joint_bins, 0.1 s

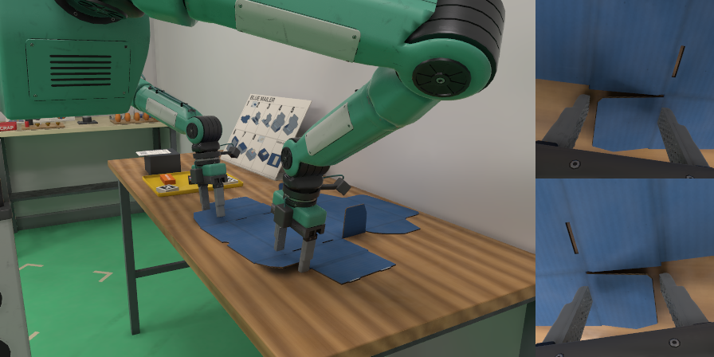R joints 72 46 -118 117 59 -51 80, 403 -172 23, 0 19 -98, 1 -98 -19, 71. L joints 52 49 -93 117 55 -64 73, 402 165 22, 0 -18 -98, 1 -98 18, 72. Torso joints 753. Base. Camera -101 -846 392, 54 81 -25, 83 -55 0

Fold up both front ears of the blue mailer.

128 131 130 129 131 134 124 165 127 130 130 129 132 135 126 168 128 128 128 128
